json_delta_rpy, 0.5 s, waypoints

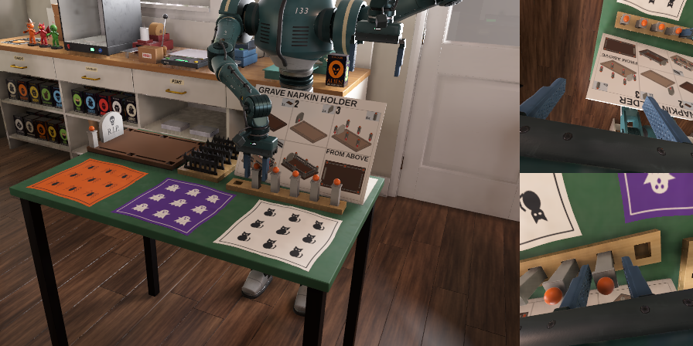R 516 95 57, 0 -1 -100, 4 -100 1, 44. L 374 371 373, 0 0 -100, 0 -100 0, 110. Base. Camera 1627 620 634, -82 -38 -42, -43 90 2

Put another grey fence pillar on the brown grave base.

{"right": {"position": {"x": -0.2, "y": 0.1, "z": -2.1}, "rotation": {"roll": 0.1, "pitch": 0.0, "yaw": 0.0}, "grip": 0.03}, "left": {"position": {"x": 0.0, "y": -0.1, "z": 0.1}}, "base": {"forward": -0.2, "left": 0.0, "turn_left": 0.0}}
